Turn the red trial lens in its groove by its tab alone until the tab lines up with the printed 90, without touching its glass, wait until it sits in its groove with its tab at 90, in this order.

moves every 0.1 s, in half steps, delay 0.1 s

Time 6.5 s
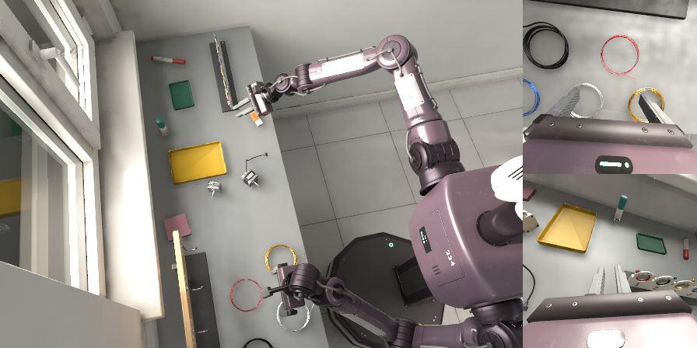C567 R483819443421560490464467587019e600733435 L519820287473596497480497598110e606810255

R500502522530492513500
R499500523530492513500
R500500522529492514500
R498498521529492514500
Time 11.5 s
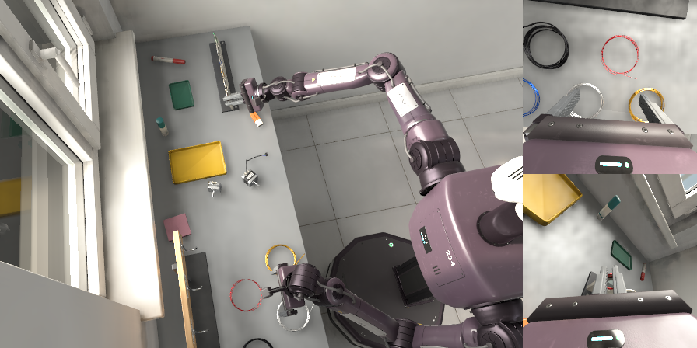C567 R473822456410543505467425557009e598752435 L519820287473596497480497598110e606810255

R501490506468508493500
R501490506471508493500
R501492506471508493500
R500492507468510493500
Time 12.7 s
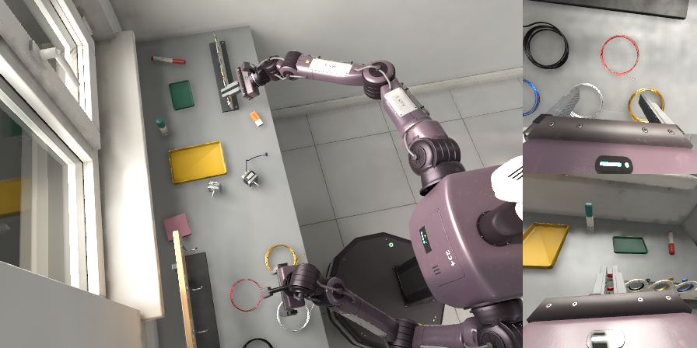C567 R471819462416553487476486596009e594757433 L519820287473596497480497598110e606810255

R503496502483504496500
R504496501489504498500
R506498499496502499500
hold
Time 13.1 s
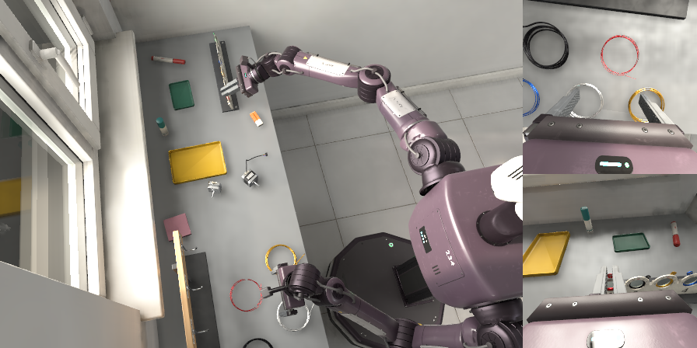C567 R471819463417553483479499598009e590760431 L519820287473596497480497598110e606810255

R505496496500500500500
hold
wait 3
R507498497
R508498496
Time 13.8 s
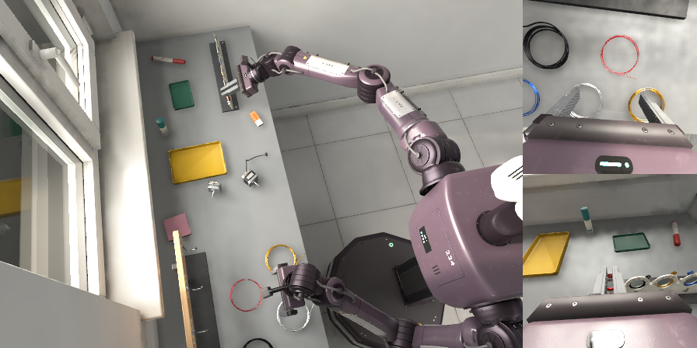C567 R471819463417553483479499598009e590760431 L519820287473596497480497598110e606810255

hold
hold
R505496496
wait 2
R505498496502500501500
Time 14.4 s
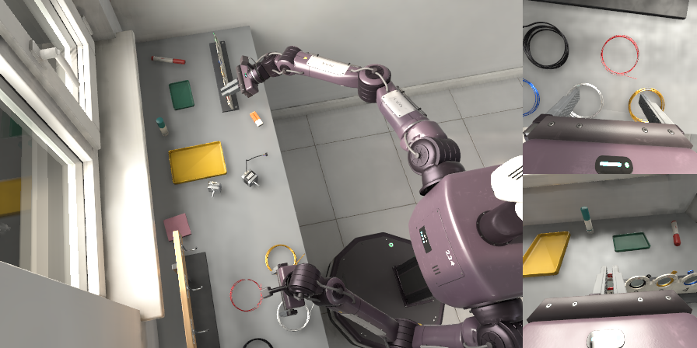C567 R471819462417553483479499598009e590760431 L519820287473596497480497598110e606810255

R506498494504500501500
R506498494504500501500
hold
R505496496
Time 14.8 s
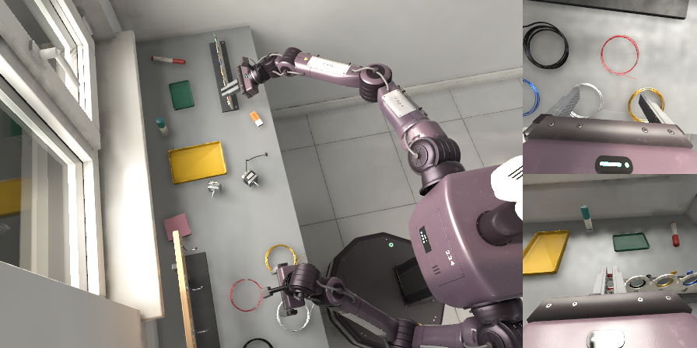C567 R471820462417553484479496598009e591759431 L519820287473596497480497598110e606810255

hold
hold
R505496496500498500510
hold
hold
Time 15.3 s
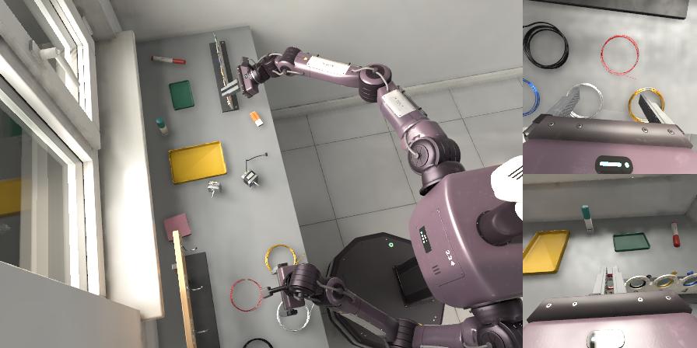C567 R471820462417554483478496597009e591759431 L519820287473596497480497598110e606810255

R507498497
hold
hold
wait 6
R507494497
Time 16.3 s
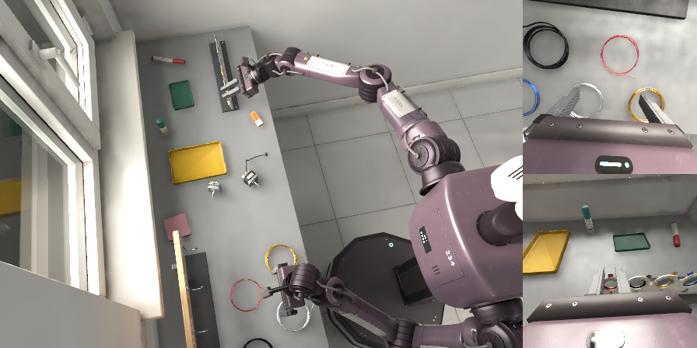C567 R471820462417554483478496597019e591760431 L519820287473596497480497598110e606810255

R513490499
R521486502
R532482502501502498500
R543476505503502495500
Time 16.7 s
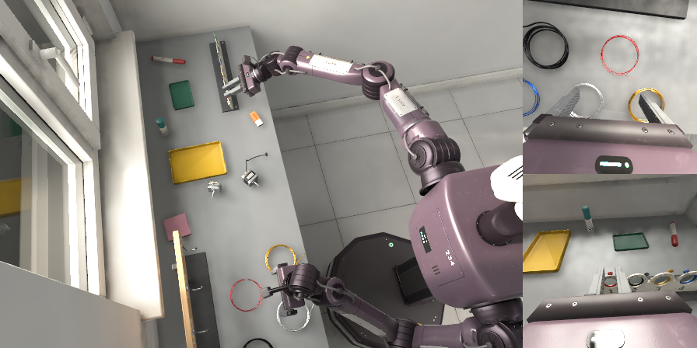C567 R473818463417554484478496598019e593758432 L519820287473596497480497598110e606810255

R554470505503500488500
R562468505504498483500e511394505 Le496498502
R561472502503498481500e507410497
R552476506503500485500
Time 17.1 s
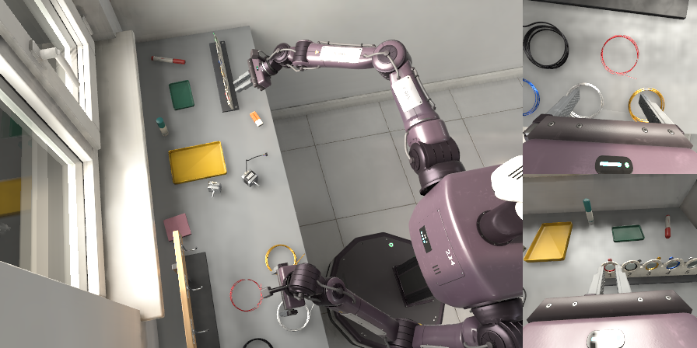C567 R484813465423563486478496597019e598739435 L519820287473596497480497598110e606810255

R532488502501500491500
R516494501
hold
hold
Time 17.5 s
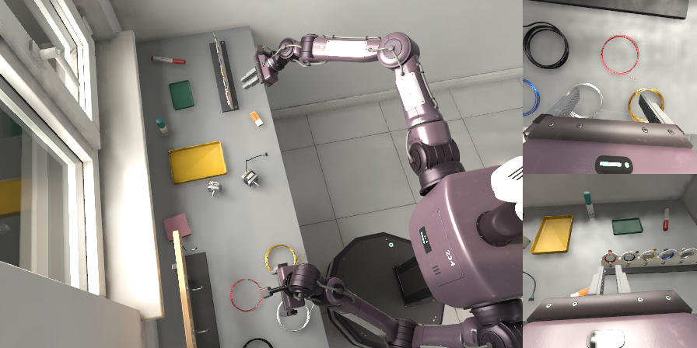C567 R490810466427567486478496597019e600730435 L519820287473596497480497598110e606810255

hold
hold
hold
hold
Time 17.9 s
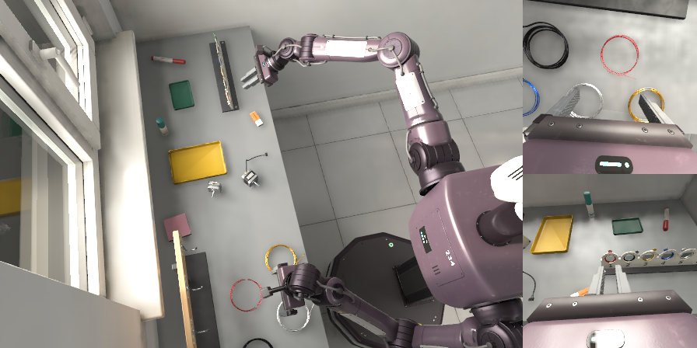C567 R490810466427567486478496597019e600730435 L519820287473596497480497598110e606810255

hold
R504496498
hold
hold
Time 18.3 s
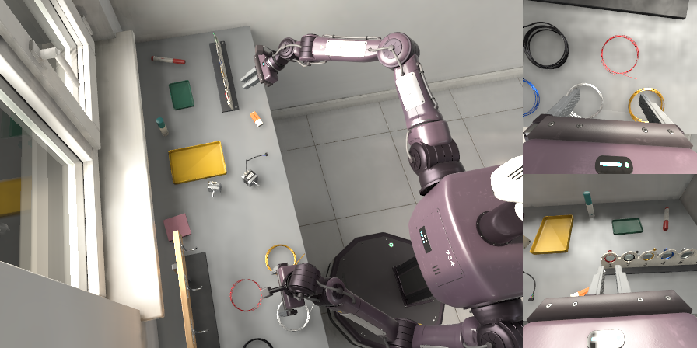C567 R490810466427567486478496597019e600730435 L519820287473596497480497598110e606810255

hold
hold
hold
hold
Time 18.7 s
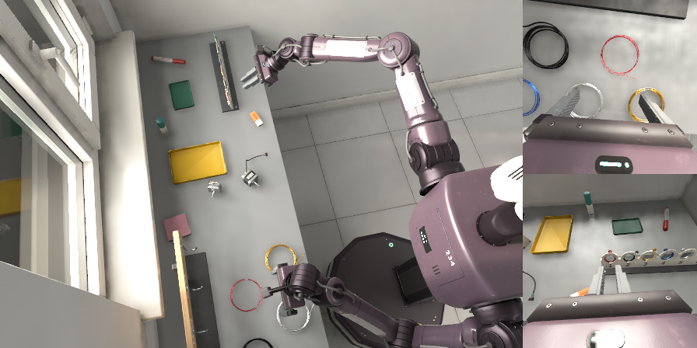C567 R490810466427567486478496597019e600730435 L519820287473596497480497598110e606810255

hold
hold
hold
hold
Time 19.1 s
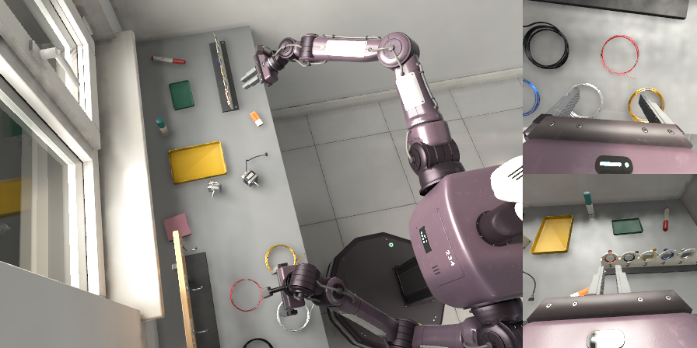C567 R490810466427567486478496597019e600730435 L519820287473596497480497598110e606810255

hold
hold
hold
hold
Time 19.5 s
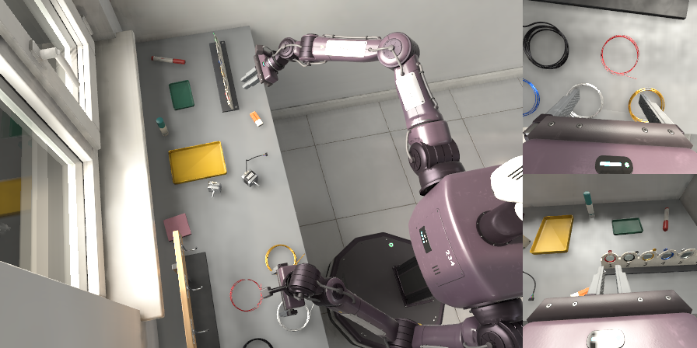C567 R490810466427567486478496597019e600730435 L519820287473596497480497598110e606810255

hold
hold
hold
hold
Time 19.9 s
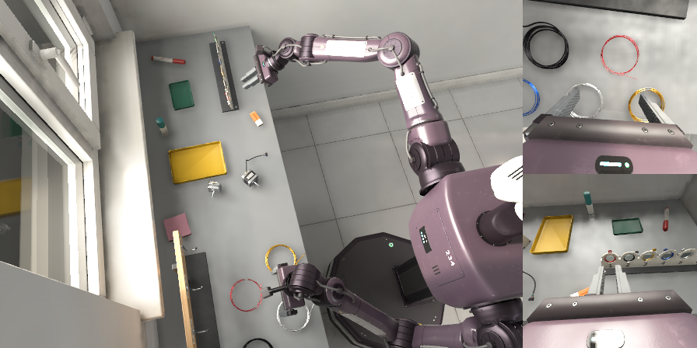C567 R490810466427567486478496597019e600730435 L519820287473596497480497598110e606810255

done
